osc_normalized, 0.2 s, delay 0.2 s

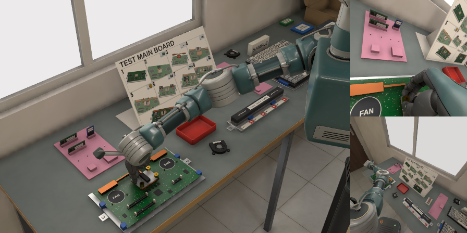R 573 140 849, -2 8 -100, 37 -93 -8, 6, tips 12 35 124, 24 56 125, 6 56 124, -10 43 56, -22 42 51. Base. Camera 189 948 1802, 23 -75 -63, -96 -29 0

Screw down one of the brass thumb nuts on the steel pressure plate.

[-0.001, 0.004, 0.065, -0.005, 0.010, 0.553, 0.84, -0.015, -0.047, 0.008, 0.007, 0.020, 0.000, 0.000, 0.013, 0.000, 0.000, 0.000, 0.000, 0.000, 0.000, 0.000, 0.000, 0.000, -0.001]
